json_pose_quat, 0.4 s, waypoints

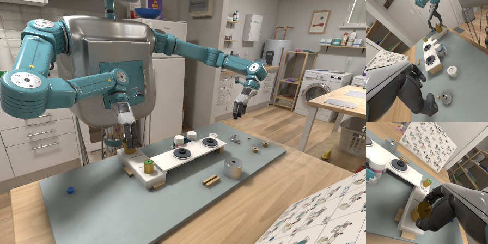R 335 -115 89, 2 1 -100, 93 -36 1, 43, tips 14 17 124, 24 75 125, 6 76 125. L 512 316 122, 0 -2 -100, -18 98 -2, 23, tips 16 -20 107, 17 -73 107, 6 -44 74. Base. Camera 898 -439 436, -63 67 -39, 71 70 5
{"right": {"position": [0.335, -0.115, 0.089], "rotation": [0.001, -0.824, -0.566, -0.011], "gripper": 0.043, "thumb": [0.014, 0.017, 0.124], "index": [0.024, 0.075, 0.125], "middle": [0.006, 0.076, 0.125]}, "left": {"position": [0.512, 0.316, 0.122], "rotation": [0.001, -0.090, 0.996, -0.009], "gripper": 0.023, "thumb": [0.016, -0.020, 0.107], "index": [0.017, -0.073, 0.107], "middle": [0.006, -0.044, 0.074]}, "base": [0.000, 0.000, 0.000]}

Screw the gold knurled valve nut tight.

{"right": {"rotation": [-0.006, -0.930, -0.367, -0.004], "gripper": 0.029, "thumb": [0.018, 0.028, 0.123], "index": [0.024, 0.071, 0.125], "middle": [0.006, 0.070, 0.124]}, "left": {"position": [0.512, 0.317, 0.121], "rotation": [0.001, -0.090, 0.996, -0.010], "gripper": 0.024, "index": [0.016, -0.075, 0.107]}}
